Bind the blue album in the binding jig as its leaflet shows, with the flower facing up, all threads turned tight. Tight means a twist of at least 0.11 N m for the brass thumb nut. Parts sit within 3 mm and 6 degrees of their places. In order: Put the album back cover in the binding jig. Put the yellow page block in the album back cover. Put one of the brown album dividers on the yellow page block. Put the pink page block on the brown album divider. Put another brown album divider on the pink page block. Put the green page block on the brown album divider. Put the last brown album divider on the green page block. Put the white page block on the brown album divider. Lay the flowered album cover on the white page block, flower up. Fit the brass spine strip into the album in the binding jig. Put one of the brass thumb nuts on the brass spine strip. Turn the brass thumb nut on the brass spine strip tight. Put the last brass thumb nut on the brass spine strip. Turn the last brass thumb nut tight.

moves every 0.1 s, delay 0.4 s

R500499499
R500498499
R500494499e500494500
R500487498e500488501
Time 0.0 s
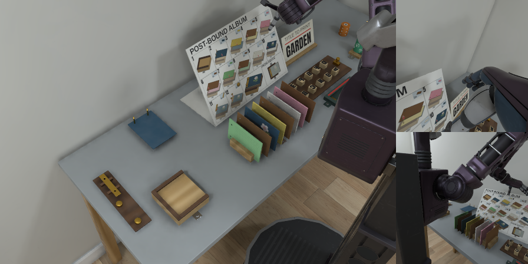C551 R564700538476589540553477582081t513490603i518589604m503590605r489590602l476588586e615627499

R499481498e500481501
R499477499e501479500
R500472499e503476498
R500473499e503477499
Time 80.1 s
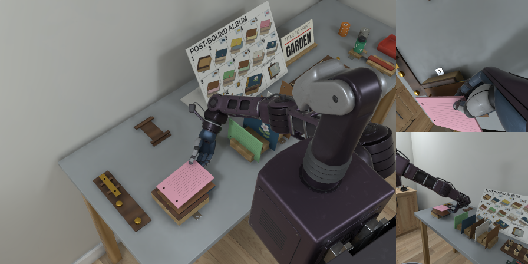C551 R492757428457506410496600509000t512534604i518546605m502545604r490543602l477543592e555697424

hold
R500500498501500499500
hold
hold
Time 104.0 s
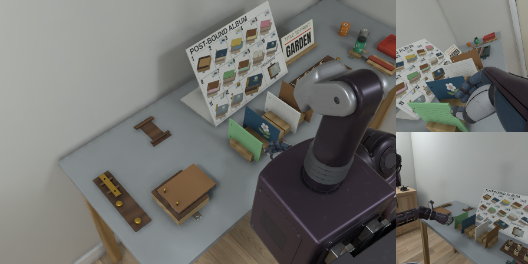C551 R552748436438540568574500567014t513526604i518552605m503552605r490553602l477555592e608726343

R489504509
R487505512
R488506512
R489507511
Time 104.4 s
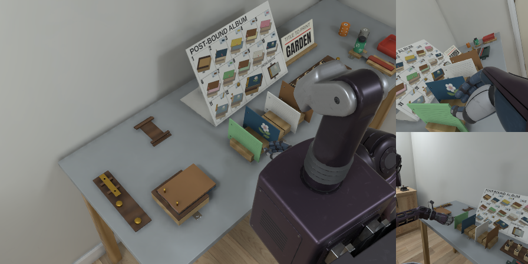C551 R552748436439540568574500567014t513526604i518552605m503552605r490553602l477555592e607726344

R489506510
R493504506
hold
hold
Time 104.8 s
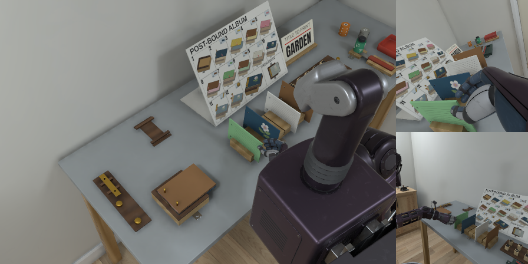C551 R547750441439540568574500567014t513526604i518552605m503552605r490553602l477555592e602729348

R499499500t500504500i500495500m500494500r500495500l500495500
hold
Ri500495500m500494500r500494500l500494500
Rt500504501i500495500m500494500r500494500l500494500
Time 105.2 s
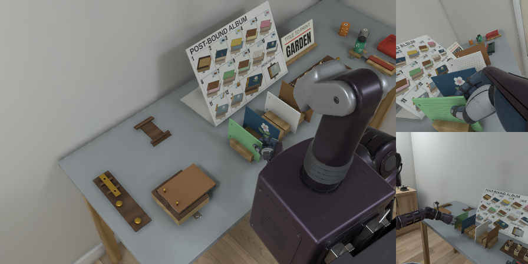C551 R545752443439540568574500567014t513526604i518552605m503552605r490553602l477555592e600730349

Rt500503500i500495500r500494500l500494500
Rt500504500i500495500m500498499
Rt500507497i499497498m501497498r500498499l501494500
Rt502519492i499492495m501494496r501496498
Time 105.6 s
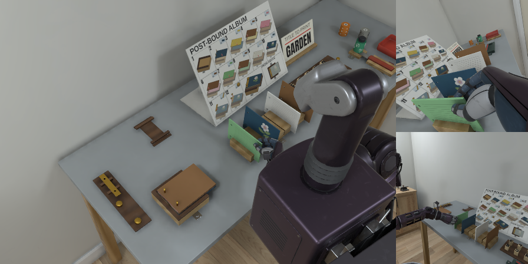C551 R545751443439540568574500567004t513530604i518547606m503546606r489547602l476548592e600730350

Rt504528486i498487493m501491496r501495498
Rt504529485i499486493m500491495r501495498
Rm500490495
Ri500485493r501494497
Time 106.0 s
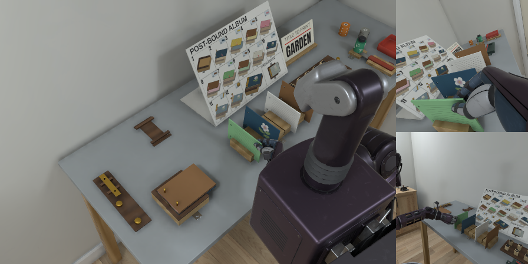C551 R545751443439540568574500567000t513531604i518544605m504544605r489544603l477542592e600730350

hold
hold
R499489499
R499476499e508498505
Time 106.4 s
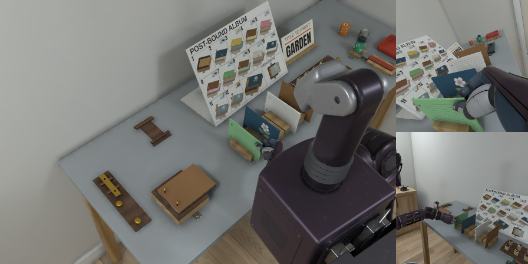C551 R545751443439540568574500567000t512533604i516544605m501544605r489544603l477540592e600730350

R499464499e510498508
R499460500500499501500
R499467501500495502500t503528485r500497499
R499479502501491502500
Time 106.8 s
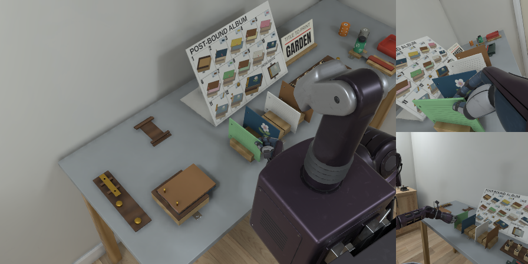C551 R546747443439540568574500567000t512532604i518543605m501544605r490544602l477540592e602729350

R500488504500487503500
R499493506498485503500
R496494508495483503500e537481536
R494496510493482503500e536477543
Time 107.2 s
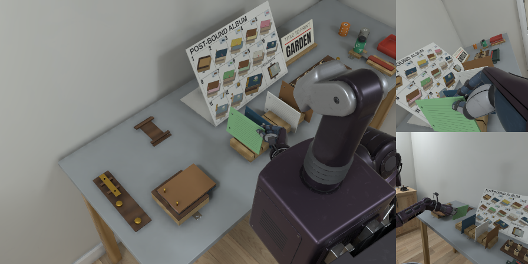C551 R545734443434539564570501572000t514533604i518544605m501542605r490541601l477540592e607728355

R492497511491482502500e531474547
R490499511489483501500e526471549
R489499511488484500500
R489500511486485499500t501527486i498484492
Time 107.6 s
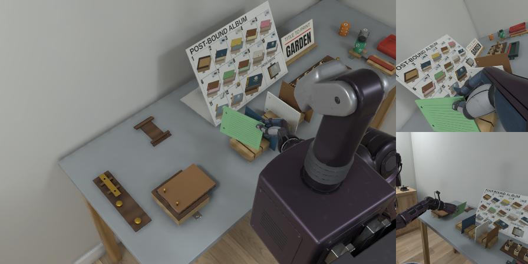C551 R544731446419539544551509586000t514533604i518544605m501542605r489541601l477540592e621721368

R488501511486485499500
R487503510485485499500
R486504509485486498500
R486504509485487498500
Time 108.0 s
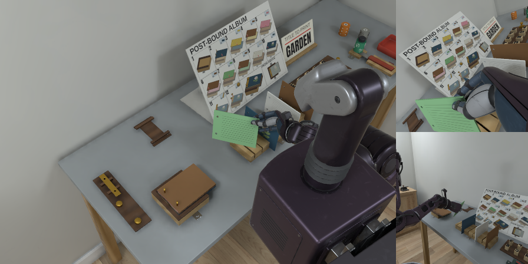C551 R539731450411543517530525592000t514533604i518544605m501542605r489541601l477540592e630709388

R486504509485487497500
R485505508484487497500
R484506506484487497500
R483507504484487497500t500527485r500499500
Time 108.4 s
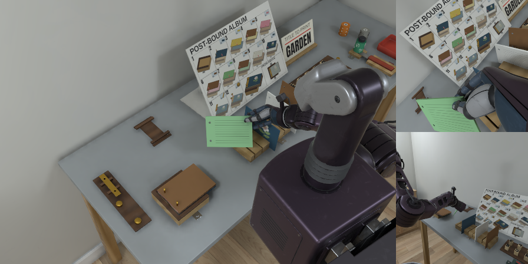C551 R534733453411545490512544589000t514533604i517544605m501542605r489541601l477540592e629697405

R482508502484487497500
R481509501484488497500
R480510499484488496500
R480510497485488496500
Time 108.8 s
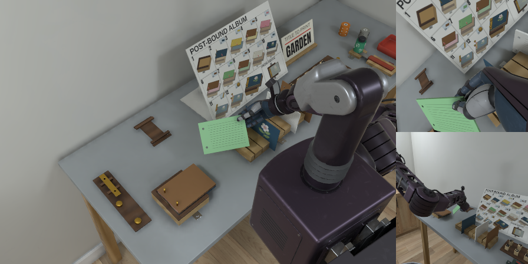C551 R528736455417543464499563578000t513533604i517544605m501542605r489541601l477540592e621693416

R480511494485489496500t500527486i499483491m503491495
R479513492484489495500
R478515489484489495500e455501512
R477516485484489494500m500493496r501498499e454496512
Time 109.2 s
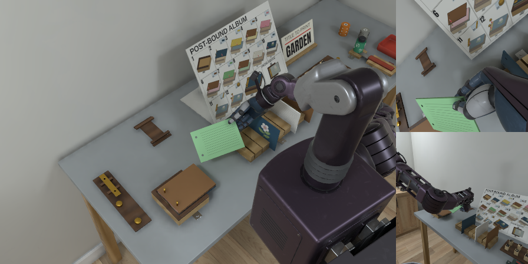C551 R521740455428536441490579561000t513533604i517545605m501542605r489541602l477540592e607697422

R478517482486489494500e455495509
R479518480487490494500e454496505
R481517478489492495500e458496501
R483515478491494495500e463497498
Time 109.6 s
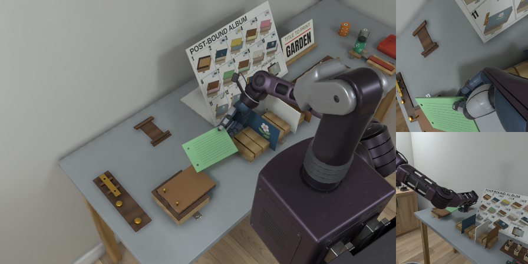C551 R512745450441524423488592538000t513533604i517544605m505543605r489541602l477540592e588698427

R485514477492494496500e466500495
R486513479493495496500e468501493
R491508486e481501495
Re495500499
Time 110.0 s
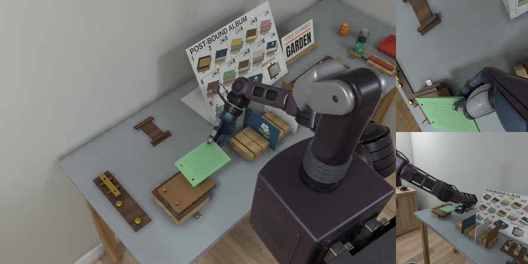C551 R504752441452514413491597521000t513533604i517544605m504543605r490541602l477540592e570697428

hold
hold
R493495495
R486492490500499500500e499495503
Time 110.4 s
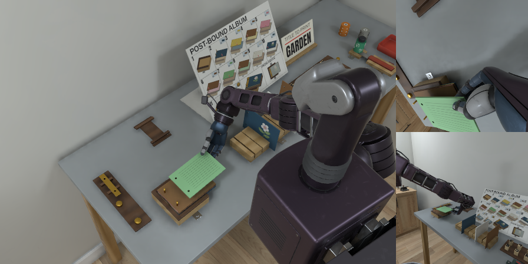C551 R501756436457510410493599514000t513533604i517544605m504543605r490541602l477540592e562697426

R483493487
R485497487
R488500488
R491503489
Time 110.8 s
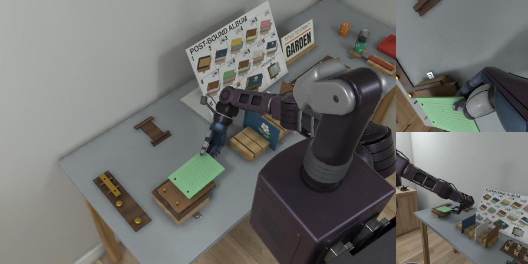C551 R498754434457510410493599514000t513533604i517544605m504543605r490541602l477540592e562696427

R494505493
R497506496
R499506497
R499504496
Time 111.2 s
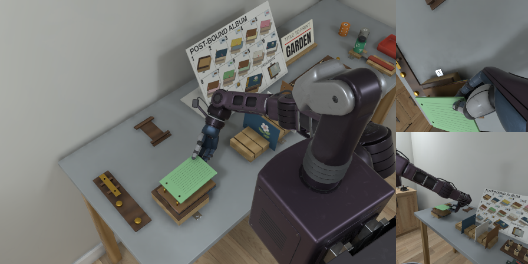C551 R493754430457510410493599514000t513533604i517544605m504543605r490541602l477540592e561697426

R499502496
R499501496
R499502497
R498503498501500499500
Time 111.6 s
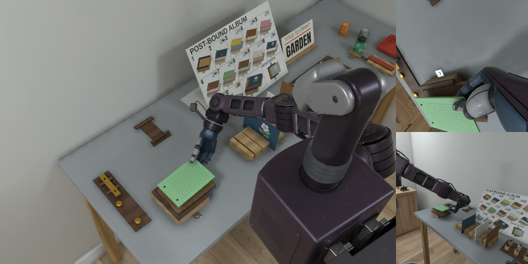C551 R492757429457510410493599514000t513533604i517544605m504543605r490541602l477540592e559698425

R498501498503500497500
R499499498504500496500
hold
R500499498501500499500
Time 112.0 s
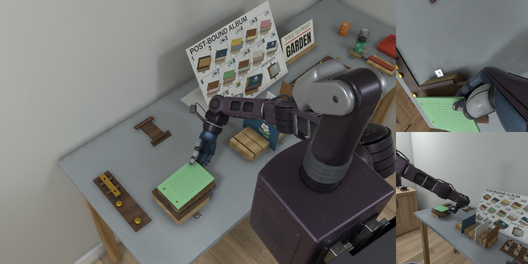C551 R492758428457510410493599514000t513533604i517544605m504543605r490541602l477540592e559698424

hold
hold
R499498499t499521490i500488494m500494497r500499499
R500497500t499507497i500496498m500498499r500499500
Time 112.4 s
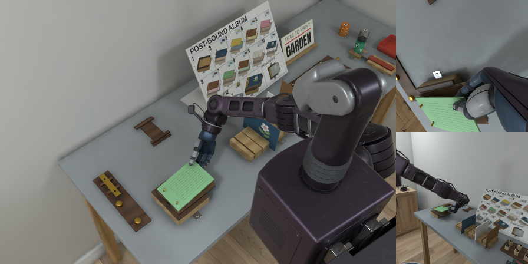C551 R492758428458515411497598518000t513533604i517544605m504543605r490541602l477540592e560697425

R502499501t500499500i499501500m500501500r500501500l500501500
R505501503t500497500i499503500m500503500r500503500l500504500
R508503506501500500500t500496500i500505500m500505500r500504499l501504500
R512504509502500499500t500494500i500507500m500509499r500509499l499515501
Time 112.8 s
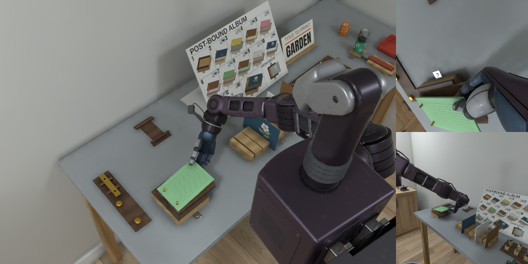C551 R492757428458515411497598518000t513532604i519545605m503543605r489542602l477540592e560697426

R516503512504500499500t500496501m500507500r500509500l499512500
R519500514506501500500m500504500
R516495514509503503500i500501500l500503499
R511490512511505506500i501500500e536489511
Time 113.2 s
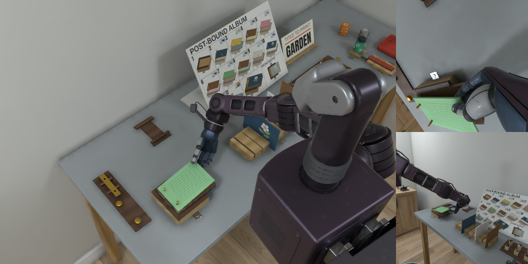C551 R495758431458516411498598519009t513528604i517550605m503549605r489546601l477546592e561697426

R507485511513506508500e539488510
R505483511514507510500e539489507
R505482510515508510500
R507483510515508510500
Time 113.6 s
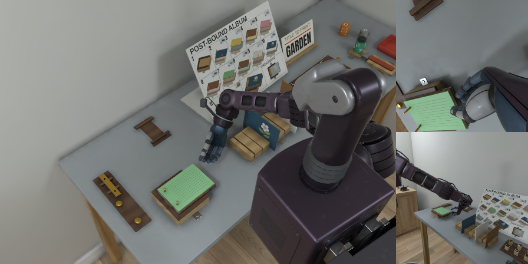C551 R501757437454525415495595531015t513526605i517553605m503553605r489553602l477555592e573695429

R508483510515508511500
R509484510514508511500
R510484509514508510500
R512485508515509510500
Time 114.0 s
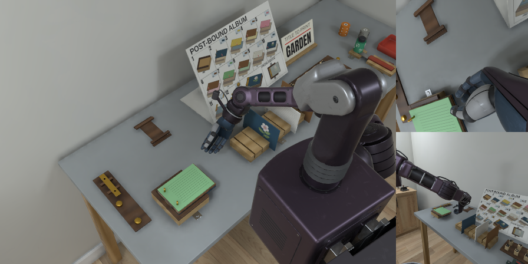C551 R504751442441535427487585551015t513526605i518553605m503553605r489553602l477555592e588690432

R513485507515509510500
R515486507514509510500
R516486507514509509500
R517486506514509509500
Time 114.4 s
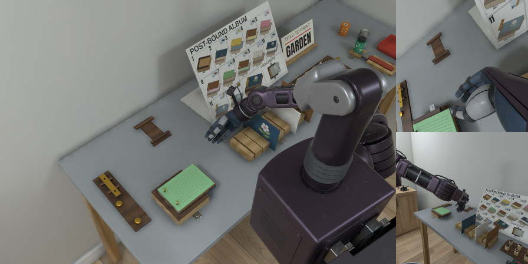C551 R507745447428539443483569570015t513526605i518553605m503553605r489553602l477555592e601687430

R519487505515509509500
R522488504515509509500
R526489504515510509500
R529490504515511509500
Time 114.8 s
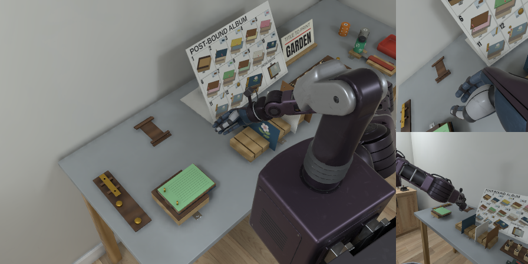C551 R515738451415539464485549586015t513526605i518553605m503553605r489553602l477555592e613686426

R533492504514512508500
R537493504513513507500
R541495503513514506500
R543498502512514505500
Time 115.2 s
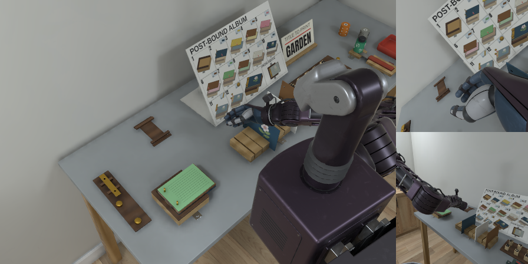C551 R524734453408534481492530595015t513526605i518553605m503553605r489553602l477555592e625694412

R541501501509512504500
R537502501506511502500
R540504502505512501500
R545506502505513501500
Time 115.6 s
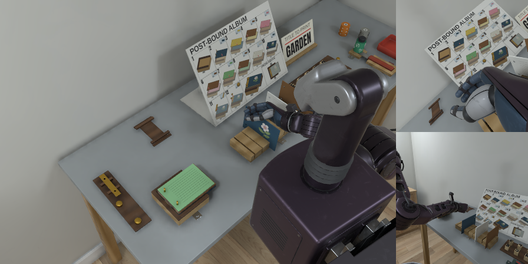C551 R540731455404527504507512599015t513526605i518553605m503553605r489553602l477555592e633704391

R550508503504514500500
R553510505503515499500
R553513508501516497500
R551515511499516497500
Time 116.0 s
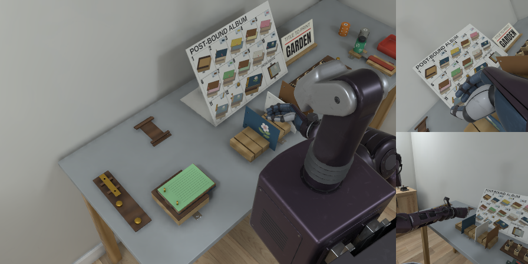C551 R558731456405524521523504597015t513526605i518553605m503553605r489553602l477555592e636708374

R545515513498516496500
R538515515497515496500
R530513517497514496500
R525512520497513496500
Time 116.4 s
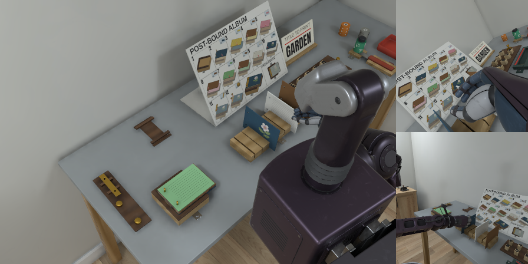C551 R579736460412526540542501591015t513526605i518553605m503553605r489553602l477555592e635709362

R523513526497514495500e491508515
R522514531496515494500
R516512530497514495500
R509509525498511496500
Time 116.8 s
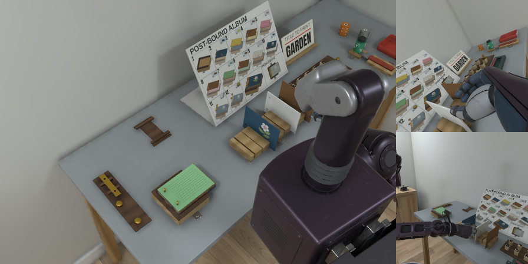C551 R594741467423533555559502581015t513526605i518553605m503553605r489553602l477555592e633712362

R503504514
R500501504499502499500
hold
hold
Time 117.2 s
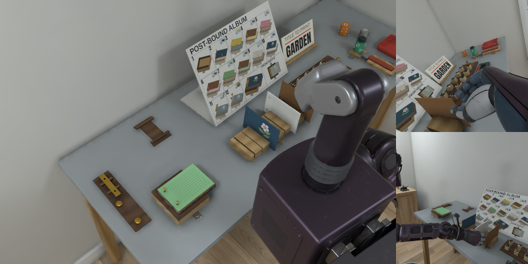C551 R602747480438540567573500568015t513526605i518553605m503553605r489553602l477555592e627716370

R495501505500500501500
R490503510499500502500
R488505513
R488506512
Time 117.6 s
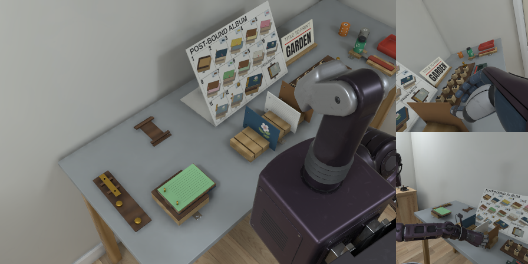C551 R602747480438541567574500567015t513526605i518553605m503553605r489553602l477555592e627717371

R488507511
R489506510
R492503506
hold
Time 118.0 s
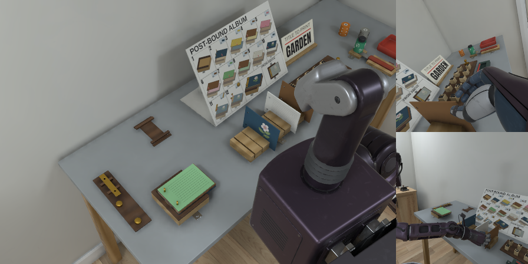C551 R598749485438540567574502567015t513526605i518553605m503553605r489553602l477555592e623718376

hold
Rt500507499i500496500m500495500r500496500l500495500
hold
Rt500506500i500496500m500495500r500496500l500495500
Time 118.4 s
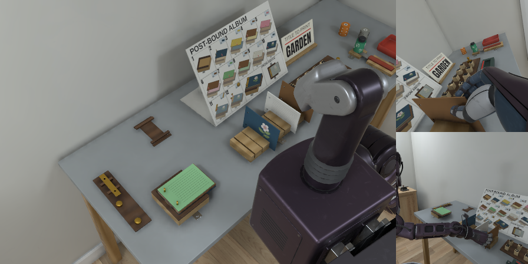C551 R595751488438540567574502567015t513526605i518553605m503553605r489553602l477555592e620720379

Rt500504500i500495500m500495500r500495500l500495500
Rt500503500m500495500l500495500
Rt500505500i500495500m500495500r500495500l500495500
Rt499500500i500495500m500500499r500495500
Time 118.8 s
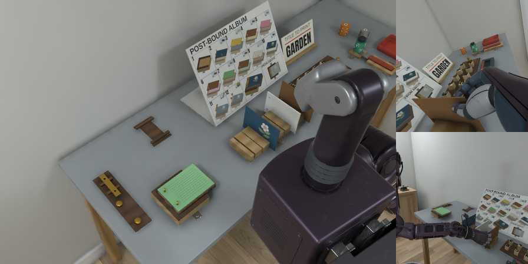C551 R595750488438540567574502567004t513532604i518549605m503548605r489549602l476550592e620720379

Rt501511496i499495498m500497498r500494500l501496500
R499500500t503523489i499490495m500494496r501497499
Rt504531482i498487492m501492496r501495498
Rt504529483m501492496r501494497
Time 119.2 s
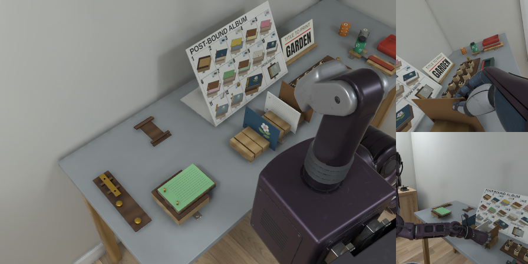C551 R595750488438540567574502567000t513533605i518545606m503545606r489545602l476545592e620720379

Rt504529484i497486493m501491496r501494497l500499500
Rt503529484
hold
hold
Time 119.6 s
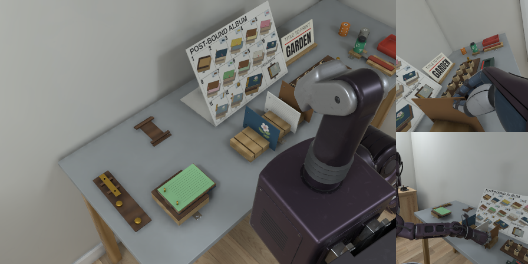C551 R595751488438540567574502567000t514535604i523543604m504544605r489544603l477542592e620720379

R499489499
R499476499
R499464499
R498457499500500501500e525478506
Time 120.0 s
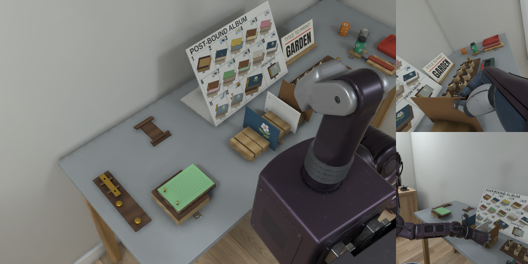C551 R595750488438540567574502567000t513535604i514544604m504544605r489544603l477541592e620720379

R493456498501497504500e526475507
R488457497501494506500t502527485i502483492r500501500
R483465496500492507500
R479474496498492507500
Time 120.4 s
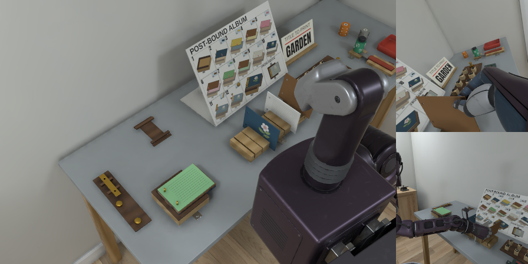C551 R595738488438540567574502567000t514536604i514545605m504543605r490540601l477541592e628714380

R471480496494491507500
R464485496490489507500t499526485i497484492
R460491495487488506500
R459497494485489504500e505467533
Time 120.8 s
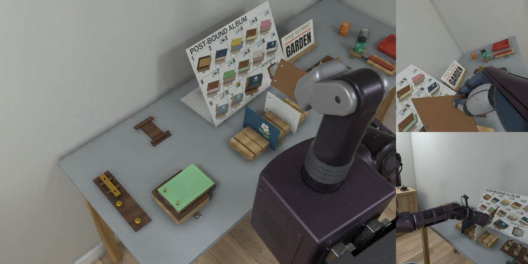C551 R589723486428534561567509574000t515536604i519545605m504543605r490542601l477541592e636705383

R459501493484489503500
R460505493484489502500
R462508492483488501500
R464510491483488500500
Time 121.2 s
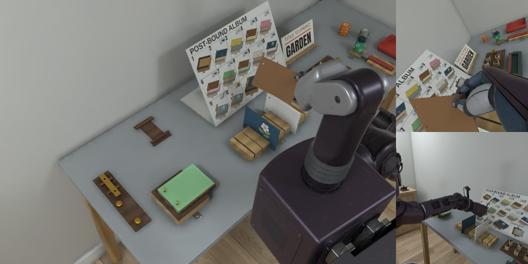C551 R573719484417536543553528580000t515536604i520545605m504543605r490543601l477541592e639694394

R465512491484489500500
R464513490484488500500
R464513488484488499500
R464514487484487499500t498526486m500491495r500498499
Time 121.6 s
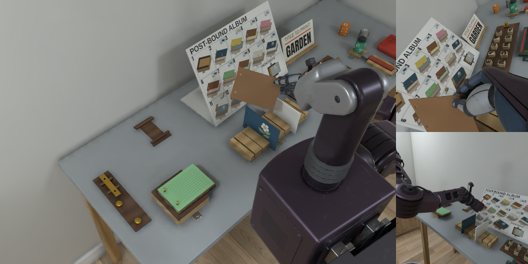C551 R557722480411542520540548578000t515536604i520545605m504543605r490543601l477541592e635687407

R465516486485487499500
R467516485485487499500
R468517483485487499500
R468517482486486498500
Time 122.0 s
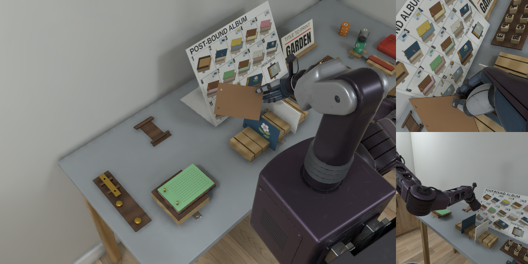C551 R542728475410544495528565571000t515536604i520545605m504543605r490543601l477541592e624692414

R469517482486486498500
R470517481487486498500
R471518479487486499500
R472518477487485499500e466501511
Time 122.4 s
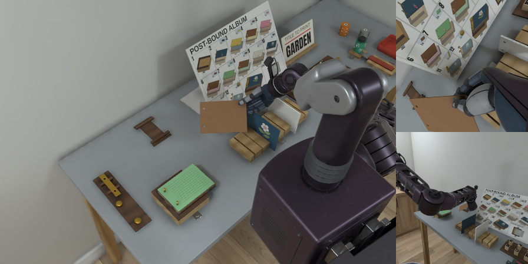C551 R529735468415541468516579559000t515536604i520545605m504543605r490542601l477541592e611698419

R474518476488485498500e468495513
R475518475488485498500t497527485e466494511
R476518473489484499500e462496508
R477517472489484499500e460496505
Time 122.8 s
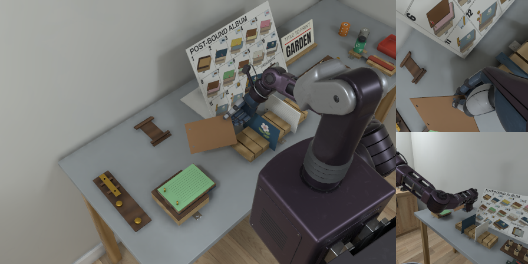C551 R517743459424534444506589545000t515536604i520545605m504543605r490542601l477541592e596701423

R479517471490484499500e458497503
R481516472491485499500e457498499
R485512476493487500500e462498497
R489509482495490500500e469498496
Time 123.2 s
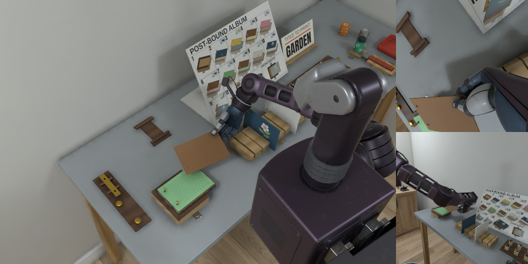C551 R507750447440523423499595530000t514536604i520545605m504543605r490543601l477541592e581699427

R494505489e482498498
R498501495499498499500e493499499
hold
hold
